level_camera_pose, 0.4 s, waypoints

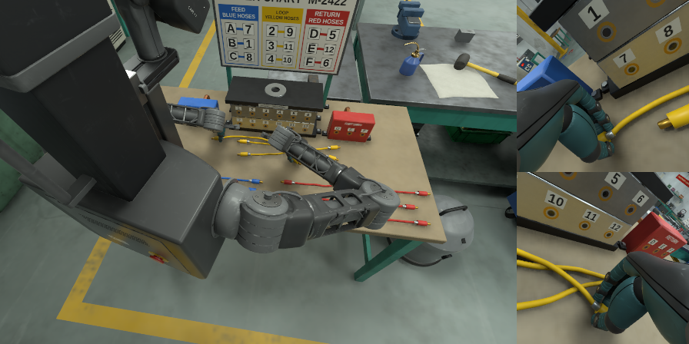R 148 817 658, 6 100 -3, 69 -1 72, 15, tips 13 26 125, 24 55 126, 6 57 125, -10 40 66. L -170 817 777, -8 100 1, 10 2 -99, 14, tips 13 -26 124, 24 -53 126, 6 -57 126, -10 -40 66. Base. Camera 1652, 0 82 58, 100 0 0
R537704414506600497569499572015t500500500i500500500m500500500r500500500 L457704444492600501510502401014t500500500i500500500m500500500r500500500 B500500500

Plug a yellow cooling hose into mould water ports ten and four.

R537705414506600497569498572000t503521495i499496498m500493497r500500495 L457705444492600502510502401001t503480496i499503498m500508496r500500496
